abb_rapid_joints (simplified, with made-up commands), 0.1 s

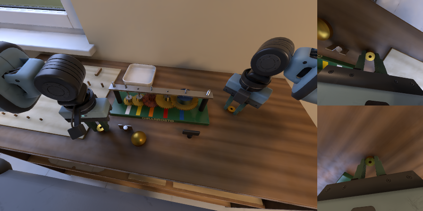R joints 124 42 -92 100 90 -88 -88, 536 -206 816, 0 0 -100, -56 -83 -1, 25. L joints 126 59 -95 134 89 -87 86, 387 232 817, 0 0 -100, -19 98 0, 25. Torso joints 303. Base. Head 9 52. Camera 219 12 1196, 60 10 -79, 16 -99 0
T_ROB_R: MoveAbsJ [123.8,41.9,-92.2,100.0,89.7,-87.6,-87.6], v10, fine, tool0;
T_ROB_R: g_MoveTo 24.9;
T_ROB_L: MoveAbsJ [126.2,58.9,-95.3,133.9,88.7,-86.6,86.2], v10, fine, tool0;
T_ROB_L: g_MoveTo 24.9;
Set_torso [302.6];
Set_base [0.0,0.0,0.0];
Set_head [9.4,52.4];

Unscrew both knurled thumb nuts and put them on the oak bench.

T_ROB_R: MoveAbsJ [123.4,41.7,-92.5,99.8,89.5,-87.1,-87.9], v30, fine, tool0;
T_ROB_R: g_MoveTo 12.9;
T_ROB_L: MoveAbsJ [125.9,58.8,-95.5,133.7,88.3,-86.3,86.0], v20, fine, tool0;
T_ROB_L: g_MoveTo 12.9;
Set_base [0.0,0.2,0.0];
Set_head [9.2,52.4];
